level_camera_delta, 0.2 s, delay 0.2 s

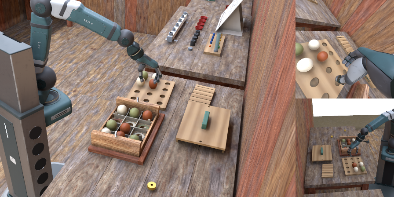R 48 752 1343, 0 100 0, 100 0 2, 44, tips 15 17 124, 21 76 125, 4 76 126. Base. Camera 858, 3 54 84, 100 -6 0

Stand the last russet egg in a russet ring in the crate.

R524505579500482499500t500500500i500500500m500500500 B500500500
